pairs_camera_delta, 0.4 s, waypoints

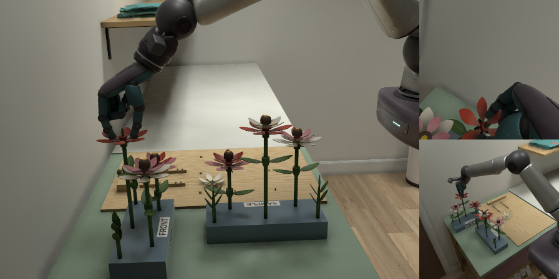R -168 -14 899, 3 96 27, -100 3 1, 15, tips 15 25 125, 15 67 126, 7 44 69, -10 41 61, -21 40 55. Base. Camera 532, -4 -94 -33

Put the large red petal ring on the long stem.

position x=+0 y=+0 z=+0 grip=+22 thumb thumb_x=+0 thumb_y=-16 thumb_z=-1 index index_x=+0 index_y=+17 index_z=-1 middle middle_x=+0 middle_y=-1 middle_z=+4 ring ring_x=-1 ring_y=+0 ring_z=+3 little little_x=+0 little_y=+0 little_z=+2
